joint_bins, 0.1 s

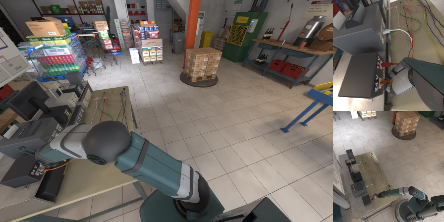R joints -51 38 87 19 103, 483 566 190, -9 82 -56, 74 -32 -59, 0, tips 11 39 123, 16 58 126, 6 39 71. Torso joints 657. Base. Head -28 42. Camera 14 131 766, 66 -35 -67, -47 -88 0

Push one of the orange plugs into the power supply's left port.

128 130 125 130 127 0 128 128 128 128 128 128 128 128 128 128 128 128 128 128 128
